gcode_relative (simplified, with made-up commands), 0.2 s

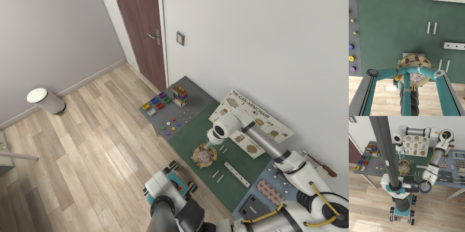R 393 45 1013, 0 0 -100, -44 -90 0, 0, tips 0 -4 200, 4 4 200, -6 3 200. Base. Camera 114 42 1773, 30 33 -89, 74 -68 0

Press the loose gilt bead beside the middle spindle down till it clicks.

G91 G1 X-1.2 Y-1.9 Z-4.7
